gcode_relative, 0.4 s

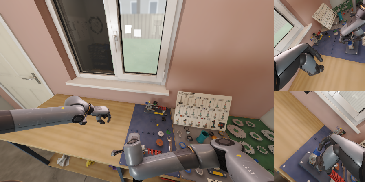R 401 84 113, 1 1 -100, 99 10 1, 10, tips 19 28 108, 26 64 109, 6 44 75, -13 41 66. L 469 271 230, 0 -1 -100, -73 68 -1, 3, tips 17 -32 123, 25 -60 125, 6 -44 75, -13 -40 66. Base. Camera 138 18 729, 80 12 -58, 15 -99 0

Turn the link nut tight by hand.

T1 G91 G1 X6.5 Y-12.7 Z-0.2 A0.0 B0.0 C0.0 S9.8
T1 M100 (thumb) -1.9 -0.5 0.3
T2 G91 G1 X0.2 Y-1.3 Z0.1 A0.0 B0.0 C0.0 S3.7
M100 (base) 0.1 0.0 0.1
